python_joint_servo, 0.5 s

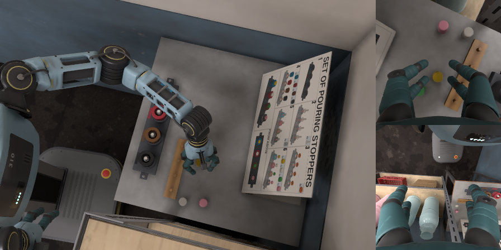R joints 107 42 -54 132 -46 113 -166, 234 -134 347, 0 0 -100, 0 100 0, 112, tips 19 -66 131, 19 66 131, -19 66 131, -19 -66 131. L joints 53 34 -50 79 -107 79 -128, 576 143 57, 14 -40 -91, -94 -34 0, 37, tips 19 27 131, 19 -26 131, -19 -27 131, -19 27 131. Torso joints 686. Base. Camera 573 -37 1295, -5 24 -97, 99 16 -1
right.servo_j([1.861, 0.739, -0.943, 2.310, -0.804, 1.972, -2.906])
right.gripper.move(0.112)
right.move_thumb(0.019, -0.066, 0.131)
right.move_index(0.019, 0.066, 0.131)
right.move_middle(-0.019, 0.066, 0.131)
right.move_ring(-0.019, -0.066, 0.131)
left.servo_j([0.931, 0.592, -0.878, 1.381, -1.871, 1.386, -2.241])
left.gripper.move(0.037)
left.move_thumb(0.019, 0.027, 0.131)
left.move_index(0.019, -0.026, 0.131)
left.move_middle(-0.019, -0.027, 0.131)
left.move_ring(-0.019, 0.027, 0.131)
torso.move(0.686)
base.move(0.000, 0.000, 0.000)

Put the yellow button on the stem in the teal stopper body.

right.servo_j([1.860, 0.739, -0.943, 2.309, -0.804, 1.972, -2.906])
left.servo_j([0.922, 0.590, -0.884, 1.376, -1.883, 1.365, -2.240])
left.move_thumb(0.019, 0.026, 0.131)
